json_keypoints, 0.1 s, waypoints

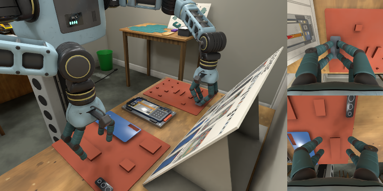R 345 -263 63, 0 0 -100, -25 -97 0, 61, tips 19 -38 131, 19 39 131, -19 38 131, -19 -39 131. L 543 146 26, 0 0 -100, -98 21 0, 8, tips 19 13 131, 19 -11 132, -19 -12 132, -19 12 132. Base. Camera 625 -497 405, -41 76 -51, 88 47 -2
{"right": {"points": [344.9, -263.2, 183.3, 354.7, -223.4, 63.5, 334.5, -301.8, 63.2], "thumb": [18.6, -38.4, 131.3], "index": [18.6, 38.8, 131.3], "middle": [-18.6, 38.2, 130.7], "ring": [-18.6, -38.5, 130.9]}, "left": {"points": [542.8, 145.5, 146.3, 529.2, 148.7, 26.3, 556.5, 143.0, 26.3], "thumb": [18.5, 12.7, 131.3], "index": [18.6, -11.4, 131.8], "middle": [-18.6, -11.8, 131.8], "ring": [-18.6, 11.8, 131.9]}, "base": [0.0, 0.0, 0.000]}

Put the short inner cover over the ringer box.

{"right": {"points": [345.8, -262.6, 183.7, 355.5, -223.0, 63.8, 335.4, -301.3, 63.5], "thumb": [18.5, -38.9, 131.0], "index": [18.6, 39.3, 131.1], "middle": [-18.6, 38.6, 131.1], "ring": [-18.6, -39.0, 131.1]}, "left": {"points": [543.1, 146.1, 146.7, 533.4, 147.8, 26.7, 553.0, 143.9, 26.7], "thumb": [18.5, 7.7, 129.3], "index": [18.6, -3.4, 127.8], "middle": [-18.6, -4.8, 127.8], "ring": [-18.6, 3.8, 127.9]}, "base": [0.9, 0.6, 0.000]}
